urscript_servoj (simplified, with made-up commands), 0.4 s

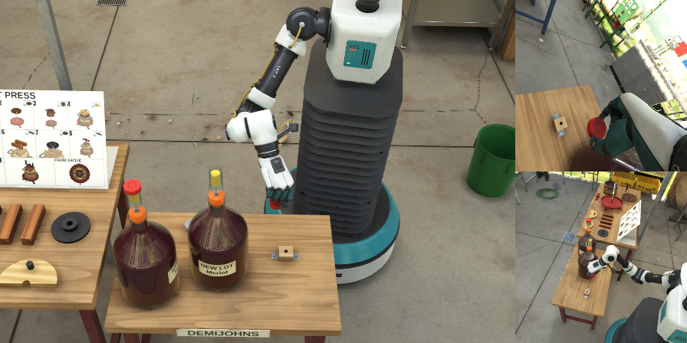R joints 39 23 102 -138 94 145, 554 -178 241, 11 -10 -99, 72 70 1, 22, tips 15 21 125, 15 73 126, 7 44 64, -10 43 57, -21 41 52. Torso joints 203. Base. Camera 1652 -68 1483, -69 -11 -72, -17 98 2
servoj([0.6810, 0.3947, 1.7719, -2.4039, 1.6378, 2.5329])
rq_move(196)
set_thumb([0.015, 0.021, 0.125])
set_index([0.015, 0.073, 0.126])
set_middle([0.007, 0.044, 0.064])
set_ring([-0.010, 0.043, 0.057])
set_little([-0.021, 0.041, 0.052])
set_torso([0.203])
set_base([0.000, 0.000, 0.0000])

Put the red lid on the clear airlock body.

servoj([0.9466, 0.4121, 1.6353, -2.3839, 1.7820, 2.5508])
rq_move(235)
set_thumb([0.016, 0.029, 0.123])
set_index([0.016, 0.065, 0.124])
